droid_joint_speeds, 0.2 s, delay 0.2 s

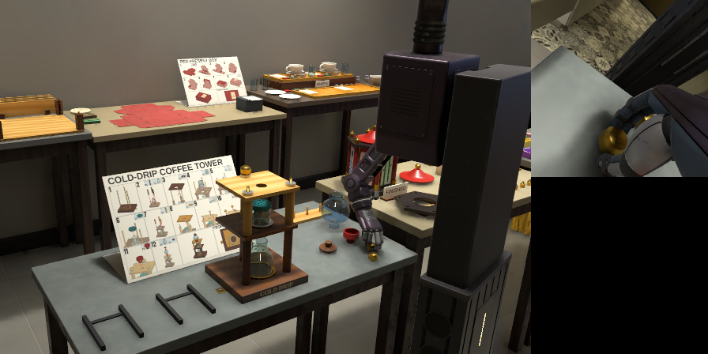R joints 50 44 -115 62 117 -59 -151, 283 -288 15, 0 0 -100, -91 42 0, 29, tips 13 18 104, 20 59 105, 5 60 105, -8 34 55, -18 33 50. Torso joints 792. Base. Camera -463 1128 777, 61 -72 -33, -76 -65 3

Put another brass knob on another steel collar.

[0.00, 0.00, 0.00, 0.00, 0.00, 0.00, 0.00, 0.70, 0.000, -0.020, 0.001, 0.001, 0.015, 0.001, 0.000, -0.012, 0.000, 0.000, 0.000, 0.000, 0.000, 0.000, 0.000, 0.000, 0.000, 0.000, 0.00]
